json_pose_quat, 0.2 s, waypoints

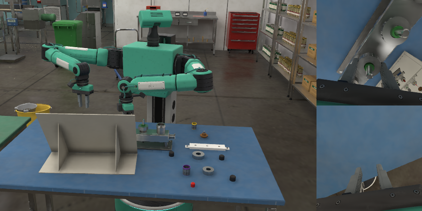R 422 -273 971, 0 1 -100, 0 -100 -1, 33. L 531 48 952, 0 0 -100, 76 66 0, 48. Base. Camera 1953 748 1634, -88 -33 -34, -36 93 2
{"right": {"position": [0.422, -0.273, 0.971], "rotation": [0.004, -1.000, 0.000, -0.001], "gripper": 0.033}, "left": {"position": [0.531, 0.048, 0.952], "rotation": [0.000, 0.415, 0.910, 0.001], "gripper": 0.048}, "base": [0.000, 0.000, 0.000]}

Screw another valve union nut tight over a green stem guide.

{"right": {"rotation": [-0.001, -1.000, 0.000, 0.000]}, "left": {"position": [0.532, 0.048, 0.951], "rotation": [0.003, 0.411, 0.912, 0.002], "gripper": 0.059}, "base": [0.001, 0.000, 0.000]}
